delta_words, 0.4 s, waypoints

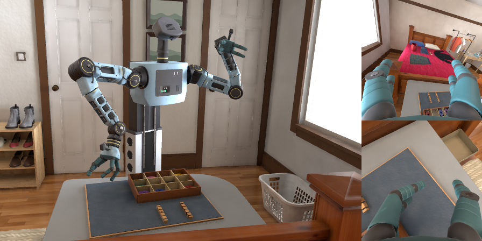R -313 586 1293, -15 84 -52, -95 2 31, 51, tips 18 0 127, 19 68 130, -19 92 115, -19 -28 131. L 261 28 1647, 12 13 -98, -97 -21 -15, 112, tips 19 66 131, 19 -66 131, -19 -66 131, -19 66 131. Base. Camera 739, 1 24 97, 100 -4 0

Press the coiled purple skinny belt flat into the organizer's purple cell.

R left 73 up 8 near 30 tipnear 10 ccw 1 tipleft 8 close 1t500500500i500499500m500500501r500500500 L right 0 tipaway 0 B500500500
